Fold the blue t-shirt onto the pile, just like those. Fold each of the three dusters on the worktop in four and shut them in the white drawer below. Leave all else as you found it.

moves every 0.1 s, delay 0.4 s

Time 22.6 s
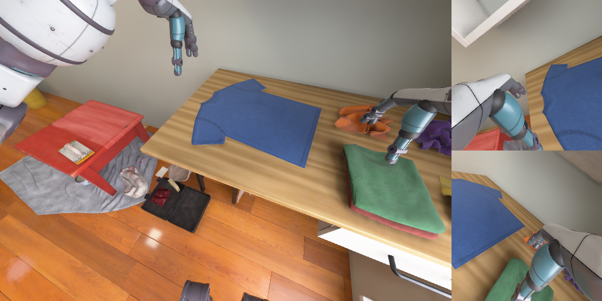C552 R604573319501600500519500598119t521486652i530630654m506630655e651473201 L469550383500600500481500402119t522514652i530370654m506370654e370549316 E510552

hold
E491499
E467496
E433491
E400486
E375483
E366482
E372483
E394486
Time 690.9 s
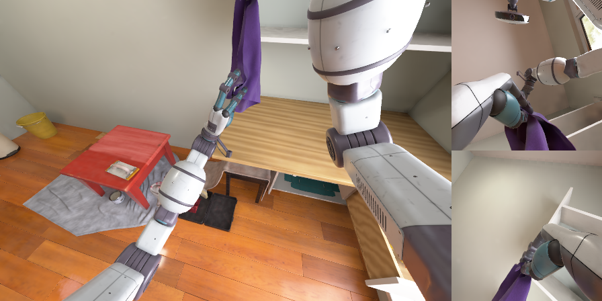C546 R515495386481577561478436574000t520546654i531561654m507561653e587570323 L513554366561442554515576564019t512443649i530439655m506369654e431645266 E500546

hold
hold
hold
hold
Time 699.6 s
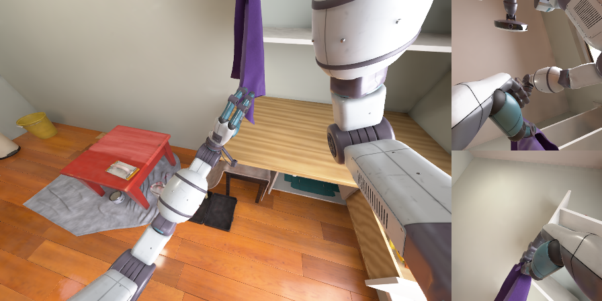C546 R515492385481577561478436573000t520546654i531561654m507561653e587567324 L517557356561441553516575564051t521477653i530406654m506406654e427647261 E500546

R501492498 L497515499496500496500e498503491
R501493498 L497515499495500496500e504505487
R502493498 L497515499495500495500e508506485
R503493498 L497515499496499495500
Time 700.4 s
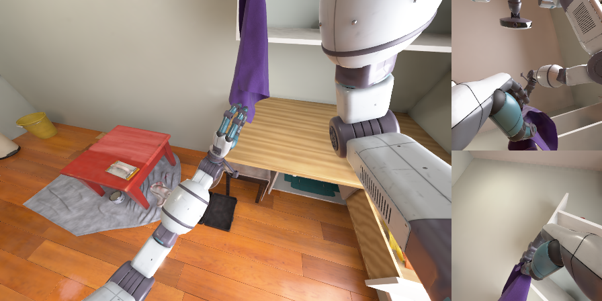C546 R516486383481577561478436574000t520546654i531561654m507561653e587562325 L515570357556442559523579557052t521478653i530406654m506406654e428650253 E500546

R502494498 L497511497497499497500e498502492
R503494497 L497511497497500497500e500502490
R502495498 L497510497496500497500e503503489
R502495498 L497507497497500497500
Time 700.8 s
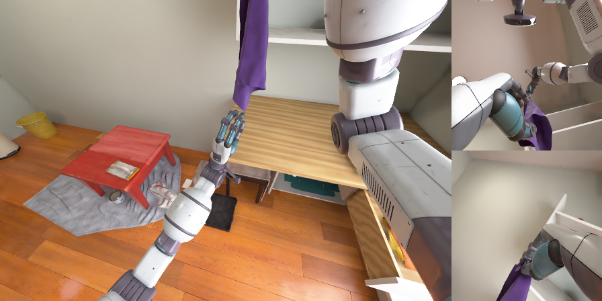C546 R518484382481577561478436574000t520546654i531561654m507561653e587560325 L513576356552443563527581551052t521478653i530406654m506406654e430652248 E500546

R501496498 L498506497498500498500
R501498499 L499504498
L499502499499500499500
hold
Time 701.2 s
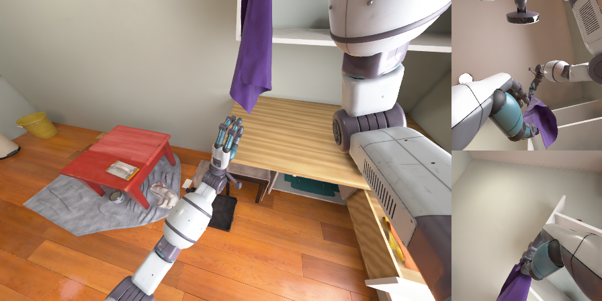C546 R518481381481577561478436574000t520546654i531561654m507561653e587558326 L512580355550444566531583547052t521478653i530406654m506406654e429653244 E500546

hold
hold
hold
hold
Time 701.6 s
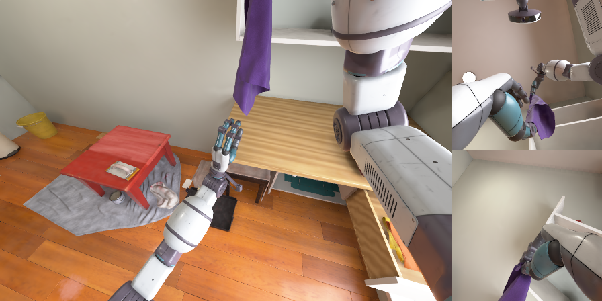C546 R519481381481577561478436574000t520546654i531561654m507561653e587558326 L511582354548444567532583546052t521478653i530406654m506406654e430654241 E500546

hold
hold
hold
hold
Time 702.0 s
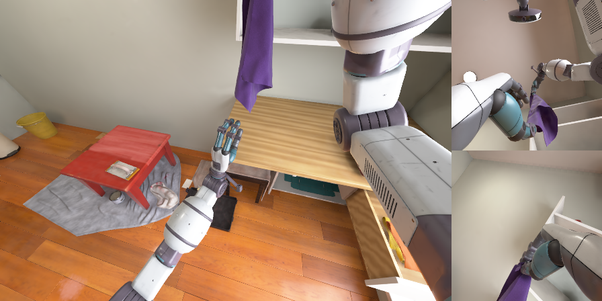C546 R519481381481577561478436574000t520546654i531561654m507561653e587558326 L511582354548444567533583545052t521478653i530406654m506406654e430654241 E500546

hold
hold
hold
hold
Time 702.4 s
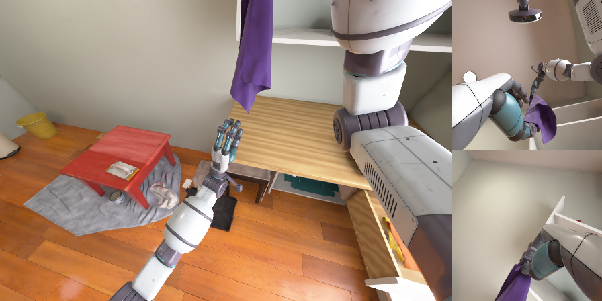C546 R519481381481577561478436574000t520546654i531561654m507561653e587558326 L511582354548444567533583545052t521478653i530406654m506406654e430654241 E500546

hold
hold
hold
hold
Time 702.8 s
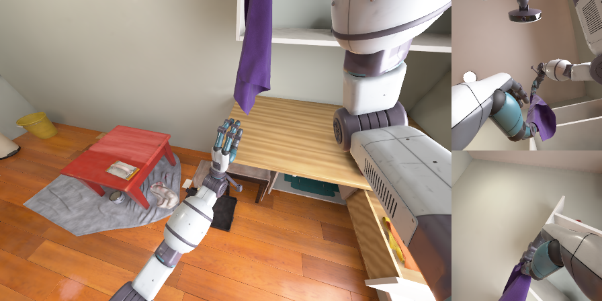C546 R519481381481577561478436574000t520546654i531561654m507561653e587558326 L511582354548444567533583545052t521478653i530406654m506406654e430654241 E500546

hold
hold
hold
hold
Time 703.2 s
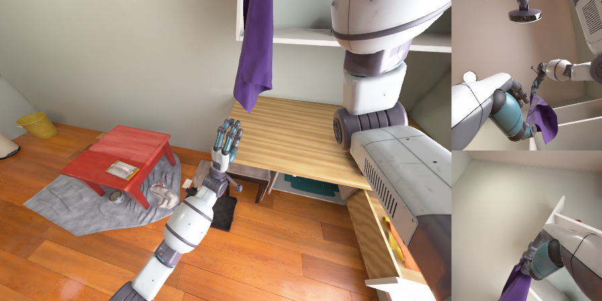C546 R519481381481577561478436574000t520546654i531561654m507561653e587558326 L511582354548444567533583545052t521478653i530406654m506406654e430654241 E500546

hold
hold
hold
hold
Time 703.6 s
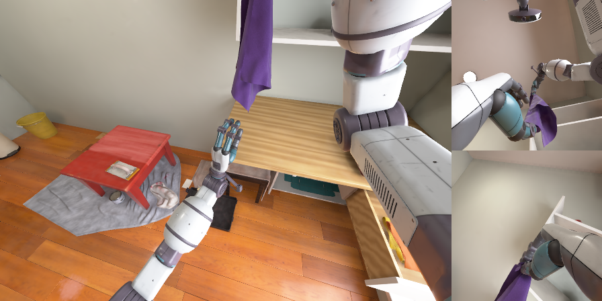C546 R519481381481577561478436574000t520546654i531561654m507561653e587558326 L511582354548444567533583545052t521478653i530406654m506406654e430654241 E500546

hold
hold
hold
hold
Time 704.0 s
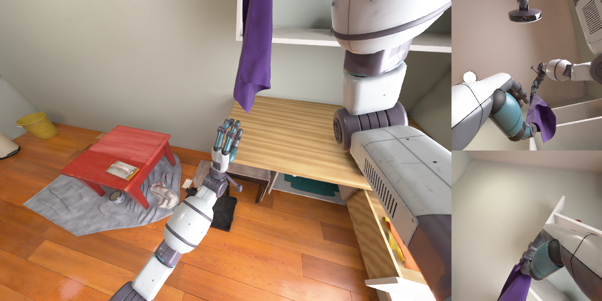C546 R519481381481577561478436574000t520546654i531561654m507561653e587558326 L511582354548444567533583545052t521478653i530406654m506406654e430654241 E500546

hold
hold
hold
hold
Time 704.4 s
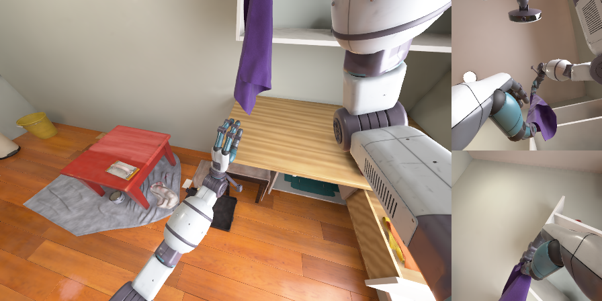C546 R519481381481577561478436574000t520546654i531561654m507561653e587558326 L511582354548444567533583545052t521478653i530406654m506406654e430654241 E500546

hold
hold
hold
hold
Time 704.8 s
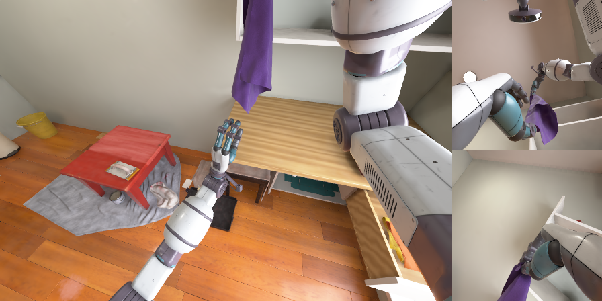C546 R519481381481577561478436574000t520546654i531561654m507561653e587558326 L511582354548444567533583545052t521478653i530406654m506406654e430654241 E500546

hold
hold
hold
hold
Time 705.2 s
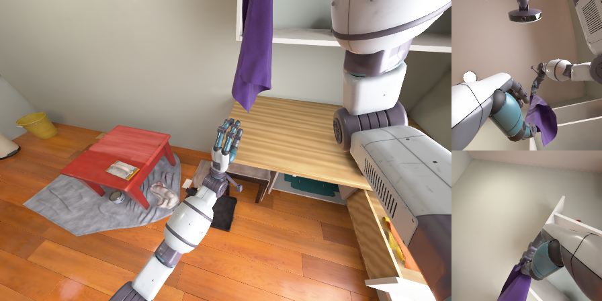C546 R519481381481577561478436574000t520546654i531561654m507561653e587558326 L511582354548444567533583545052t521478653i530406654m506406654e430654241 E500546

hold
hold
hold
hold
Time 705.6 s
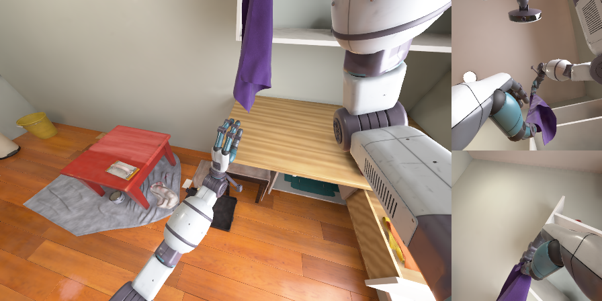C546 R519481381481577561478436574000t520546654i531561654m507561653e587558326 L511582354548444567533583545052t521478653i530406654m506406654e430654241 E500546

hold
hold
hold
hold
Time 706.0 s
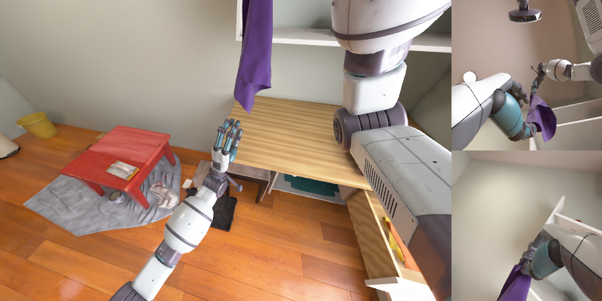C546 R519481381481577561478436574000t520546654i531561654m507561653e587558326 L511582354548444567533583545052t521478653i530406654m506406654e430654241 E500546

hold
hold
hold
hold
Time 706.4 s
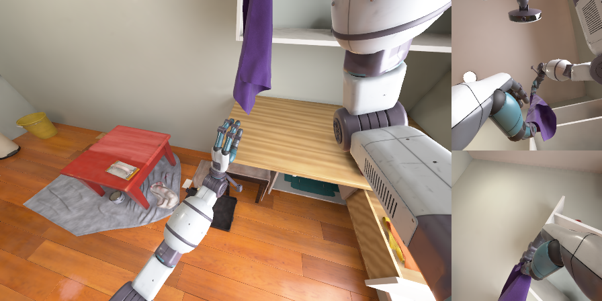C546 R519481381481577561478436574000t520546654i531561654m507561653e587558326 L511582354548444567533583545052t521478653i530406654m506406654e430654241 E500546

hold
hold
hold
hold
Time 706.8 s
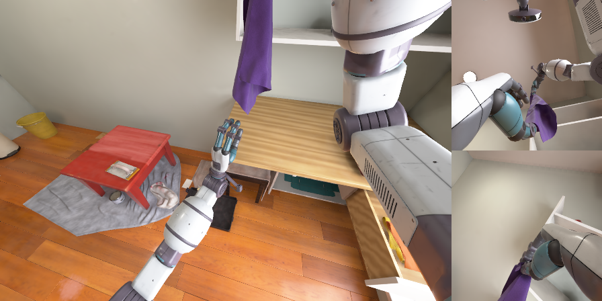C546 R519481381481577561478436574000t520546654i531561654m507561653e587558326 L511582354548444567533583545052t521478653i530406654m506406654e430654241 E500546

hold
hold
hold
hold
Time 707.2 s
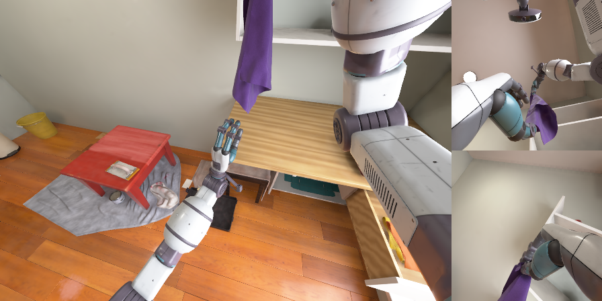C546 R519481381481577561478436574000t520546654i531561654m507561653e587558326 L511582354548444567533583545052t521478653i530406654m506406654e430654241 E500546

hold
hold
hold
hold
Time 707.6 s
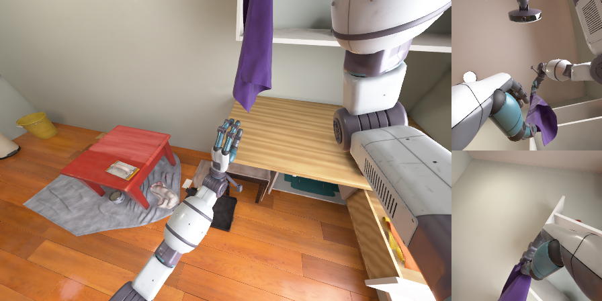C546 R519481381481577561478436574000t520546654i531561654m507561653e587558326 L511582354548444567533583545052t521478653i530406654m506406654e430654241 E500546

hold
hold
hold
hold
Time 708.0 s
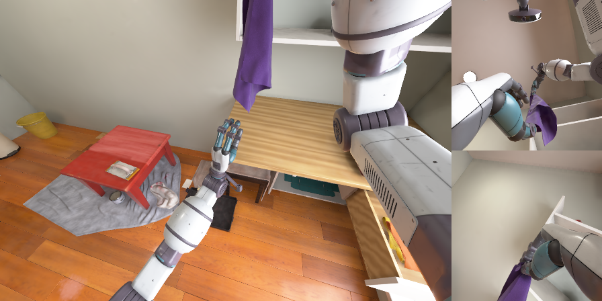C546 R519481381481577561478436574000t520546654i531561654m507561653e587558326 L511582354548444567533583545052t521478653i530406654m506406654e430654241 E500546

hold
hold
hold
hold
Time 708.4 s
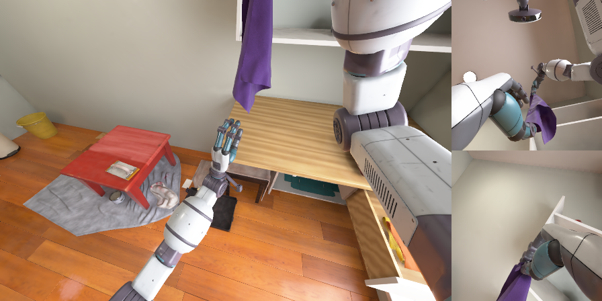C546 R519481381481577561478436574000t520546654i531561654m507561653e587558326 L511582354548444567533583545052t521478653i530406654m506406654e430654241 E500546

hold
hold
hold
hold
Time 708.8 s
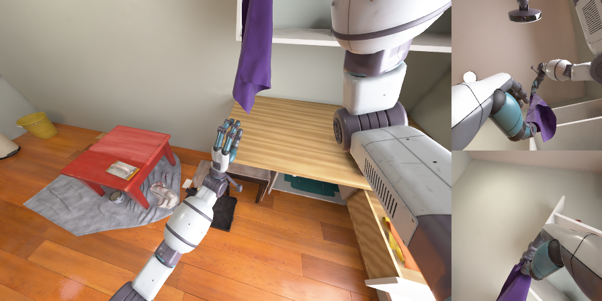C546 R519481381481577561478436574000t520546654i531561654m507561653e587558326 L511582354548444567533583545052t521478653i530406654m506406654e430654241 E500546

hold
hold
hold
hold
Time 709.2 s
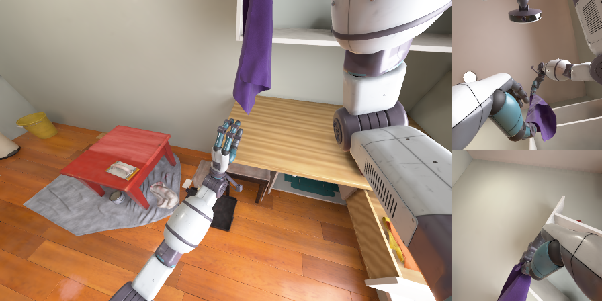C546 R519481381481577561478436574000t520546654i531561654m507561653e587558326 L511582354548444567533583545052t521478653i530406654m506406654e430654241 E500546

hold
hold
hold
hold
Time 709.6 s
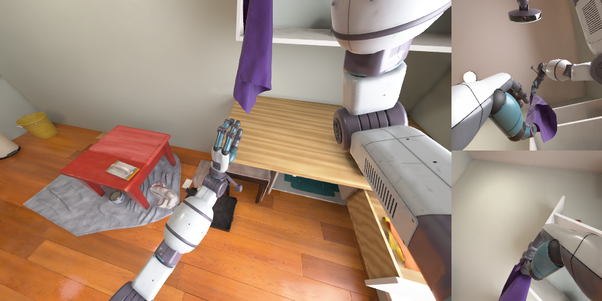C546 R519481381481577561478436574000t520546654i531561654m507561653e587558326 L511582354548444567533583545052t521478653i530406654m506406654e430654241 E500546

hold
hold
hold
hold
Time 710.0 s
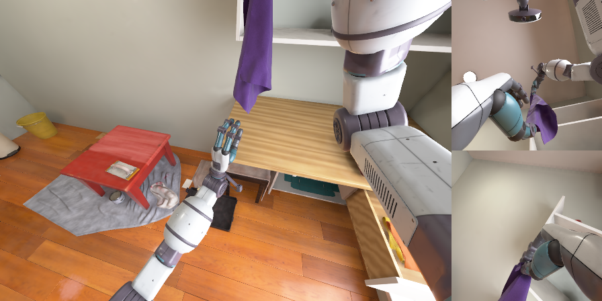C546 R519481381481577561478436574000t520546654i531561654m507561653e587558326 L511582354548444567533583545052t521478653i530406654m506406654e430654241 E500546

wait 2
R500499500
R500498499500499500500 L500499500500501500500t500503500i500497500m500497500
R500497497500498500500 L500497500500502500500
R500497496500497500500 L499496501500503500500t500503500
R500496496500496500500 L498496501500504500500m500499500
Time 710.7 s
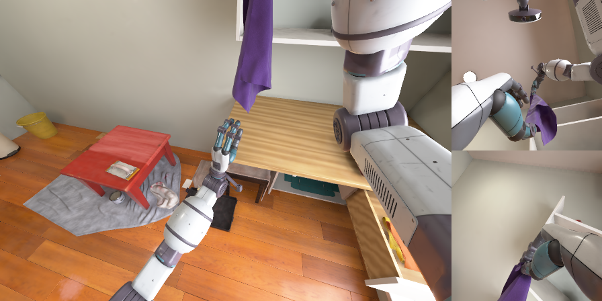C546 R519481381481577561478436574000t520546654i531561654m507561653e587558326 L511582354548444567533583545052t521478653i530406654m506406654e430654241 E500546

R500496496500496500500 L498497500500505500500
R500496496500496500500 L498496500500505500500
R500496495500495500500 L498495501500505500500
R500495495500495500500 L498495501500505500500
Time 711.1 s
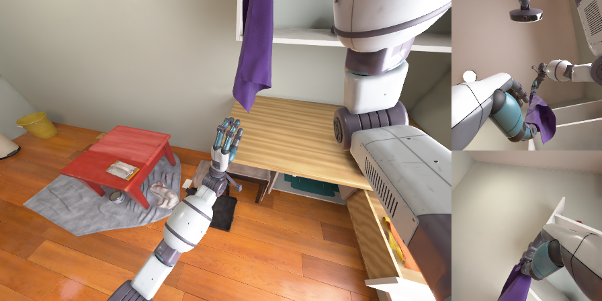C546 R519480380480577561476436573000t520546654i531561654m507561653e587557326 L511581354550444566534583545057t521480653i530403654m506403654e429653242 E500546

R500495495500495500500 L499495500500506500500
R500494495500494500500 L499495500500506500500
R501494494500494500500 L498494501501506500500
R501494494500494500500 L498494501501506500500
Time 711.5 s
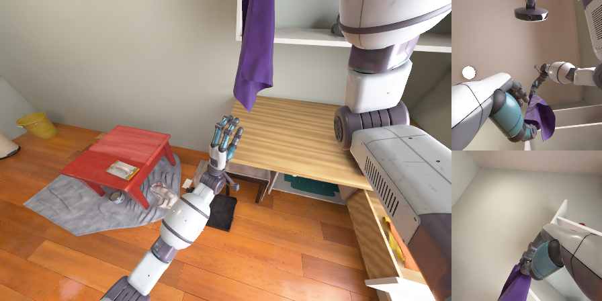C546 R519478378476577560472436571000t520546654i531561654m507561653e587557326 L510579354555444563537583542058t521481653i530403654m506403654e426652245 E500546

R500495494500494501500 L498494501500506500500
R500494494500494501500 L498495500500506500500
R500494494500494500500 L497495500500506500500
R500494494500494500500 L497494501500506500500
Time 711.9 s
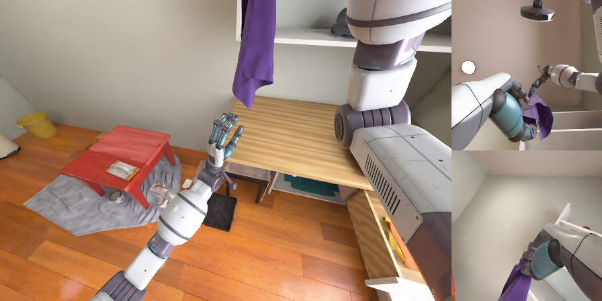C546 R518475376472577558466436569000t520546654i531561654m507561653e587556326 L510577354560444557540583539058t521481653i530403654m506403654e422651248 E500546

R500494495500494500500 L498494501500506500500
R500494495500495500500 L499494501500506500500
R500494495500495500500 L499495501500506500500
R500494494500495500500 L498495501500506500500
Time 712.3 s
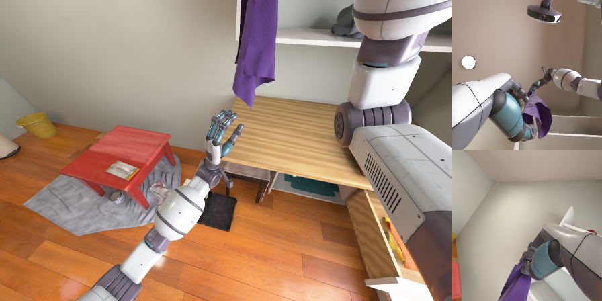C546 R518473373467577555460436565000t520546654i531561654m507561653e587555326 L509575354565444552543583535058t521481653i530403654m506403654e419649251 E500546

R500495494500494500500 L497495501500506500500
R501495495500495500500 L498495500500506500500
R500495496500495500500 L499495500500505500500
R500495496500495500500 L499495501500505500500
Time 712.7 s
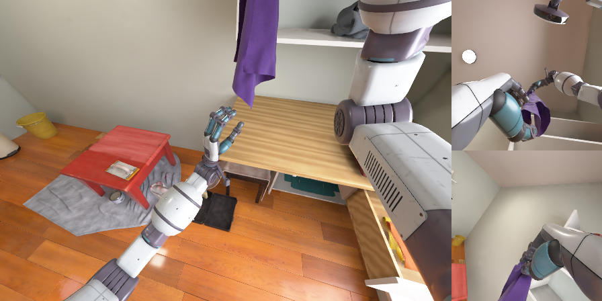C546 R518471371463577552455436562000t520546654i531561654m507561653e586554327 L508573354569444546546583531058t521481653i530403654m506403654e416647255 E500546

R500496496500495500500 L499496501500505500500
R500496496500496501500 L499497501500504500500
R500497496500497501500 L499497500500503500500
R500497497500497500500 L499496500500503500500
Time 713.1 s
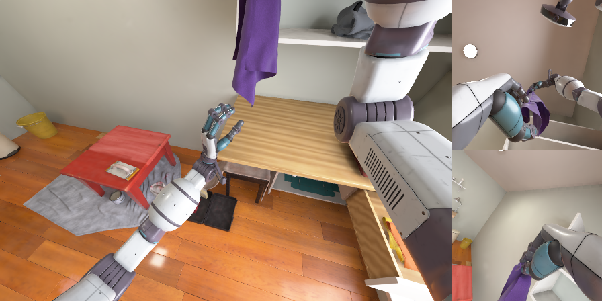C546 R518469368459577550451436559000t520546654i531561654m506561653e586553327 L508571354573444540549583527058t521481653i530403654m506403654e413645258 E500546

hold
hold
hold
hold
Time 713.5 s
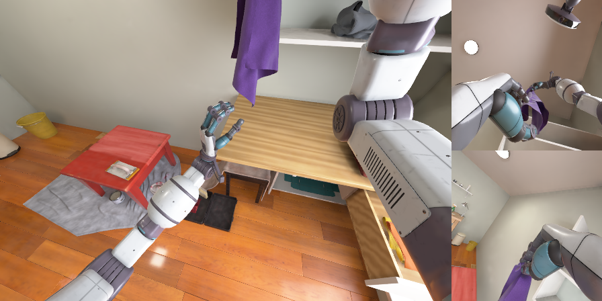C546 R518467366456576547448435556000t520546654i531561654m506561653e585552327 L507569354575444536550583524058t521481653i530403654m506403654e411643260 E500546

hold
hold
hold
hold
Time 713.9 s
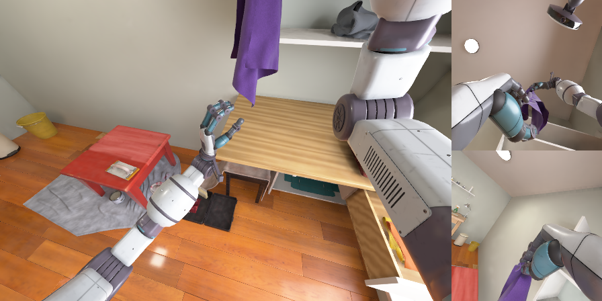C546 R518467366455576546447436555000t520546654i531561654m506561653e585552327 L507568354576444535550583523058t521481653i530403654m506403654e411642261 E500546

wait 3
L502500503500501500500t500498500i500501500m500502500
L505500506500503500500t500499500i499500500m501500500
R500500500 L507500507500504500500t501492499i500504500m500502500
L508500507500504500500t500499500i500501500
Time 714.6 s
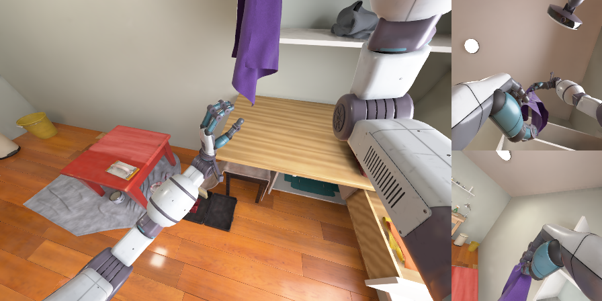C546 R518467366455576546447436555000t520546654i531561654m506561653e585552327 L507568354576444535550583523058t521481653i530403654m506403654e411643261 E500546

L509500508500504500500m499500500
L510500508500504500500t500491499i500506499m500504499
L510500509500504500500t500499500i500501500m500501500
L510500508500504500500t500497500i500501500m500501500
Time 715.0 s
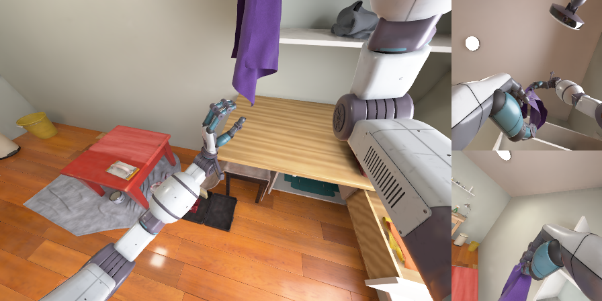C546 R518467366455576546447436555000t520546654i531561654m506561653e585552327 L509569356577444532551583521052t522477653i530405654m506404654e412642264 E500546

L511500507500505500500t500504501
L511500507500505500500
L511500507500505500500
L511499505500504500500
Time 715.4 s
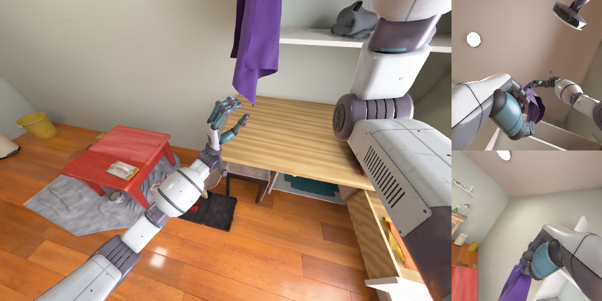C546 R518467366455576546447436555000t520546654i531561654m506561653e585552327 L513569360578444527553583519046t522474653i530408654m506407654e415640269 E500546

L512496504t500501500
L512493503
L509490502
L505489501
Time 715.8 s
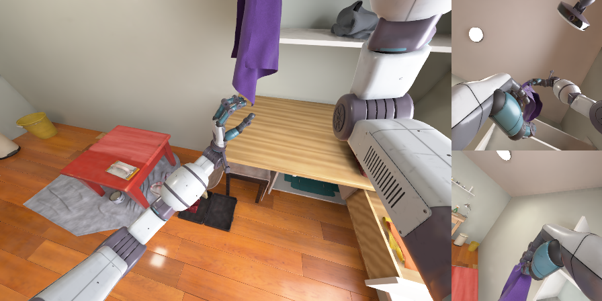C546 R518467366455576546447436555000t520546654i531561654m506561653e585552327 L518569362580444521554583515049t522476654i530407654m505406654e418638275 E500546

L501489501
L500490500
L500490500
L500491500
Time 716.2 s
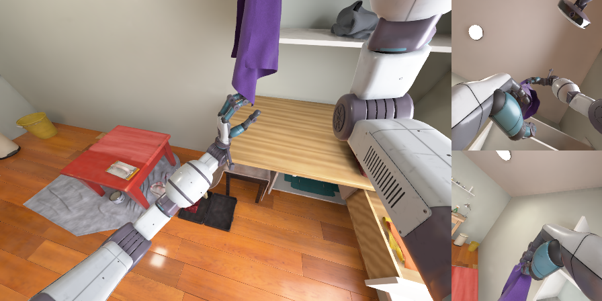C546 R518467366455576546447436555000t520546654i531561654m506561653e585552327 L522566363580444520554583514050t521477653i530407654m505406654e422637278 E500546

hold
hold
L500500500
hold
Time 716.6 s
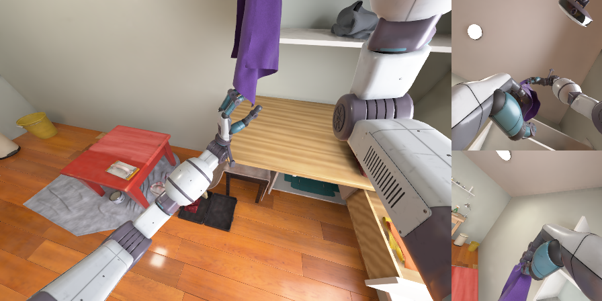C546 R518467366455576546447436555000t520546654i531561654m506561653e585552327 L523561363580444520554583514050t521477653i530407654m505406654e422636279 E500546

Lt500497500m500501501
Lt500494500i500504501m500504501
L500499500m500505500
Lt500495500i500504501m500506500
Lt500496500i500506500m500506500
Lt500496500i500507500m500505500
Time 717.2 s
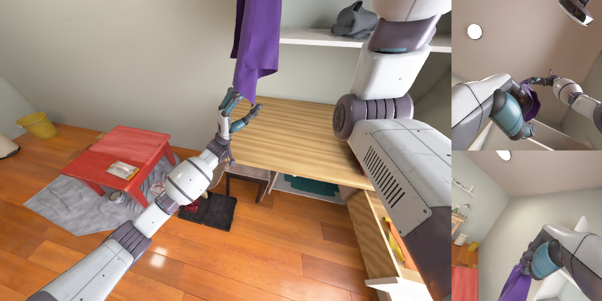C546 R518467366455576546447436555000t520546654i531561654m506561653e585552327 L522560363580444520554583514049t521477653i530407654m505407654e422636279 E500546

Lt500496500i500507500m500506500
Lt500495500i500507500m500506500
Lt500495500i500507500m500506500
Lt500495500i500507500m500506500
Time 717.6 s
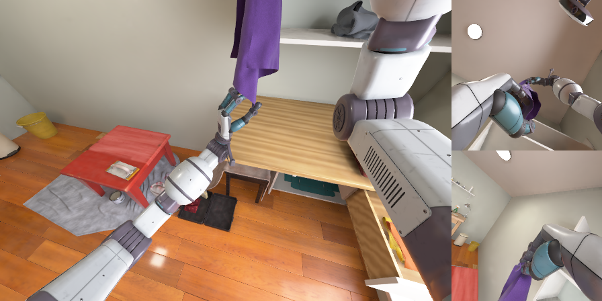C546 R518467366455576546447436555000t520546654i531561654m506561653e585552327 L522560363580444520554583514036t522470654i530413655m506414655e422636279 E500546

Lt500495500i500507500m500506500
Lt499495500i500507500m500506500
Lt499495499i500508499m500506499
Lt500494499i500508499m500506499
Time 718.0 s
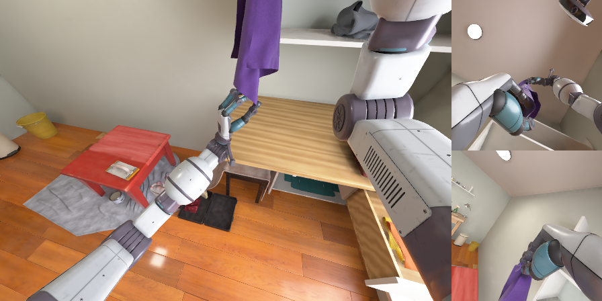C546 R518467366455576546447436555000t520546654i531561654m506561653e585552327 L522560363580444520554583514023t522464654i530422655m506421655e422636279 E500546

Lt500495500i500507500m500505500
Li500505499m500505500
Lt500496500i500504499m500505500
Lt500494500m500505500
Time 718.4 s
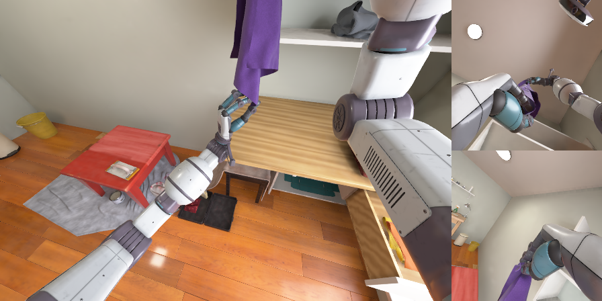C546 R518467366455576546447436555000t520546654i531561654m506561653e585552327 L522560363580444520554583514008t521458653i530431655m506429655e422636279 E500546

Lt500493499m500504500
Lt500496499i500503499m500501500
Lt501485495i499511496m501505497
Lt503475491i498518493m501508496
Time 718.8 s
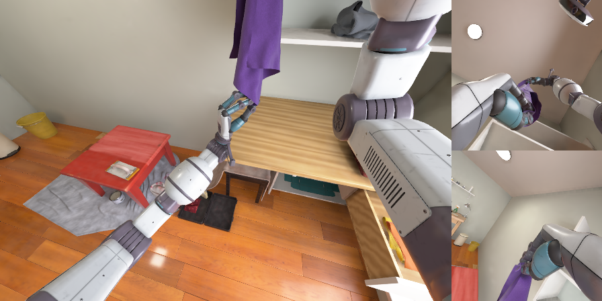C546 R518467366455576546447436555000t520546654i531561654m506561653e585552327 L522560363580444520554583514000t521455654i530436655m506435654e422636279 E500546

Lt504468486i498523490m501510495
hold
hold
L500499500
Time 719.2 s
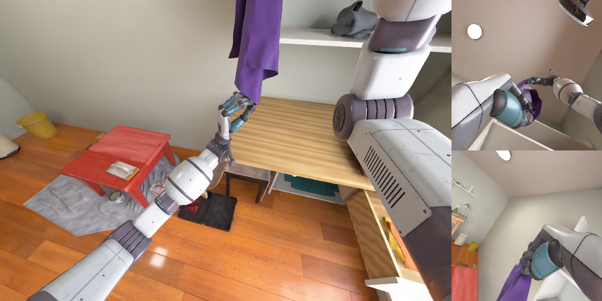C546 R518467366455576546447436555000t520546654i531561654m506561653e585552327 L522560363580444520554583514000t521453654i530435655m506438654e422636279 E500546

Lt504469487
hold
L499499500
hold
